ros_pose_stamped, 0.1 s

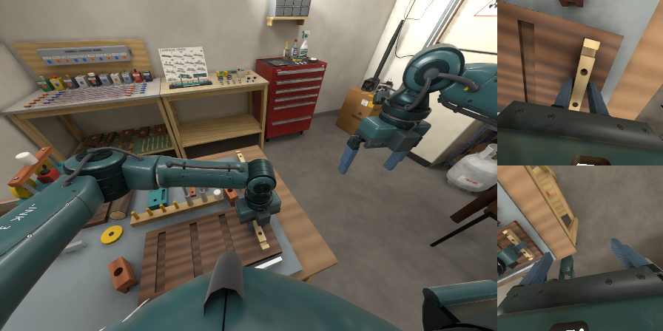R 377 -323 240, 0 0 -100, 0 -100 0, 110. L 356 -56 44, 0 1 -100, 23 -97 -1, 30. Base. Camera 112 -8 512, 73 -7 -67, -10 -100 0
right_pose: {position: {x: 0.3774, y: -0.3226, z: 0.2396}, orientation: {x: -1.000, y: 0.000, z: 0.000, w: 0.000}}
right_gripper: {position: 0.1100}
left_pose: {position: {x: 0.3562, y: -0.0564, z: 0.0444}, orientation: {x: -0.993, y: -0.117, z: -0.001, w: 0.004}}
left_gripper: {position: 0.0296}
base: {forward: 0.0000, left: 0.0000, turn_left: 0.000}

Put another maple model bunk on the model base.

right_pose: {position: {x: 0.3774, y: -0.3225, z: 0.2398}, orientation: {x: -1.000, y: 0.000, z: 0.000, w: 0.000}}
left_pose: {position: {x: 0.3562, y: -0.0564, z: 0.0549}, orientation: {x: -0.993, y: -0.117, z: -0.001, w: 0.004}}
left_gripper: {position: 0.0348}
base: {forward: 0.0000, left: 0.0001, turn_left: 0.000}
